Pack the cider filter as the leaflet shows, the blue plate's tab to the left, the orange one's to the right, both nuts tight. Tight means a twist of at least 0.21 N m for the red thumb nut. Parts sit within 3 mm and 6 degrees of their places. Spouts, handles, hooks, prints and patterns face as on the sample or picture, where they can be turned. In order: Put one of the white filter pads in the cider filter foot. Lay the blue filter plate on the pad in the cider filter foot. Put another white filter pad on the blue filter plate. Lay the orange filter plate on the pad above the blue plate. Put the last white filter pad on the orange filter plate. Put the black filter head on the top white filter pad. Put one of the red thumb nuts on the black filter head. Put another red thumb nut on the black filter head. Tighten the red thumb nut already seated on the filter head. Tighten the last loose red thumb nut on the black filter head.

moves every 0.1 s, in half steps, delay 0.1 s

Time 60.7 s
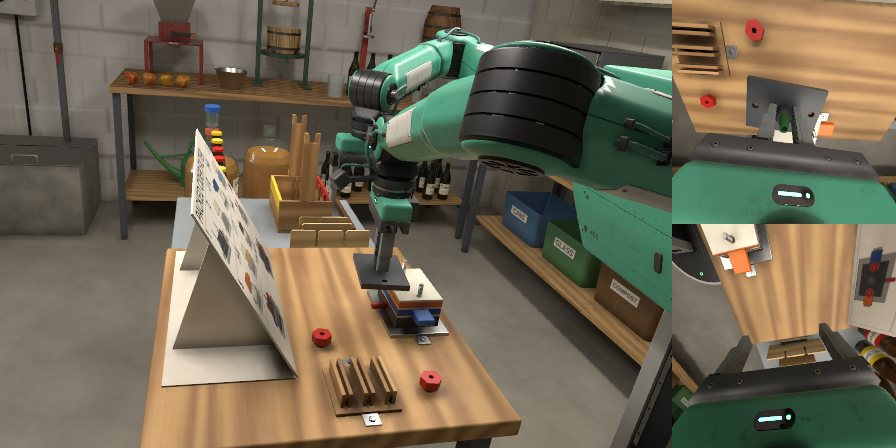C524 R520598503501600500402501479100e575529577 L531608451500600500486500599023e544522365

R471482546 L506498509500492500500
R489490519
R498496506
L504498498
hold
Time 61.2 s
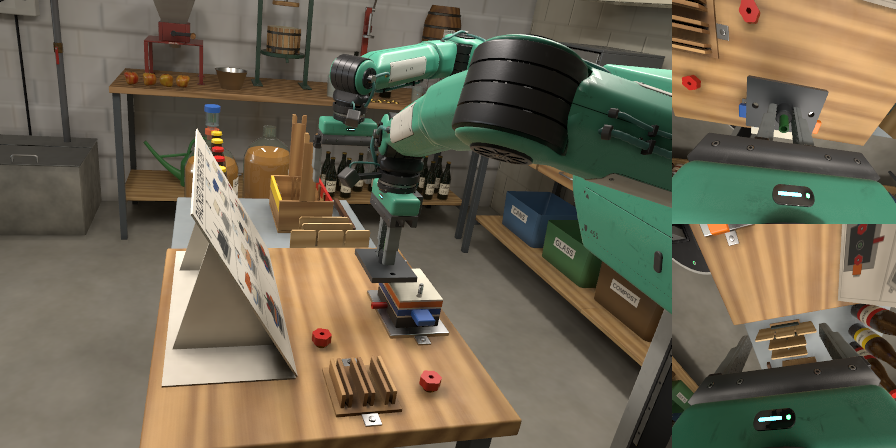C524 R513594515500600500402500479100e580530579 L533608456500600500478500597023e544521369

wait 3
R502496497 L502498497
hold
hold
R502498497
hold
hold
L510496500502500501500
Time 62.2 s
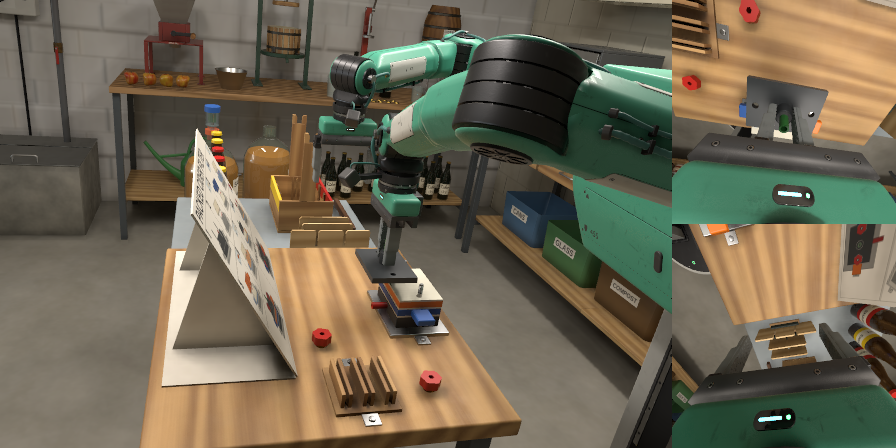C524 R513594515500600501402500480100e579530579 L533608456500600500478500598023e544521369

L519498501
L534498505
L546500509
L554500510
L550500510503500500500e502494511
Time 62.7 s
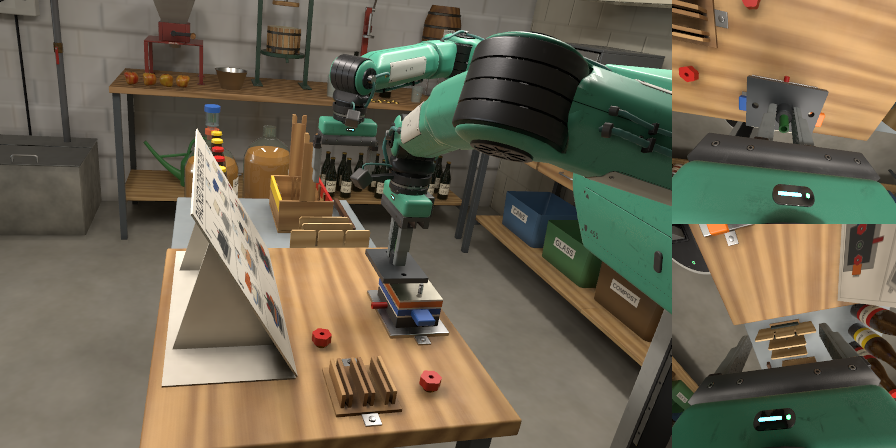C524 R513594515500600501402500479100e579530579 L539608457500600500478500598023e544521370

L535500506
L519500501
R501498498 L508498499
hold
hold
